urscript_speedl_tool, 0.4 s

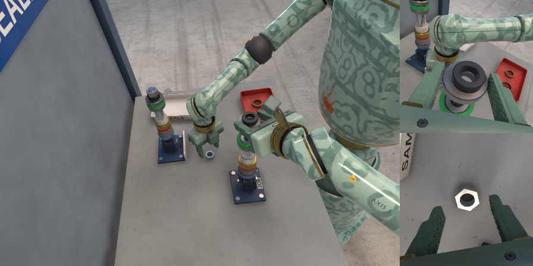R -58 755 555, 1 100 -1, 79 0 61, 56. L 63 475 424, -42 43 80, 88 0 47, 54. Base. Camera 1562, -9 76 64, 99 12 0

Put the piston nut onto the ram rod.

speedl(in_tool([0.002, 0.003, 0.075, 0.00, 0.00, 0.00]), a=5) # right
rq_move(124) # right
speedl(in_tool([-0.050, -0.003, 0.027, 0.01, 0.01, -0.02]), a=5) # left
rq_move(153) # left
set_base([0.000, 0.000, 0.000])
